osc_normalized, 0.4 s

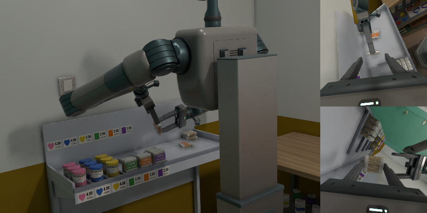R 586 -96 158, 11 97 -24, -41 26 88, 75. L 556 -40 226, 32 -53 -78, -89 11 -44, 86. Base. Camera -992 999 630, 80 -56 -19, -58 -81 -5

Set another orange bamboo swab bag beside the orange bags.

[0.002, -0.006, -0.001, 0.000, 0.000, 0.000, -0.12, 0.018, -0.088, -0.037, 0.191, -0.012, 0.040, -0.22, 0.000, 0.000, 0.000]
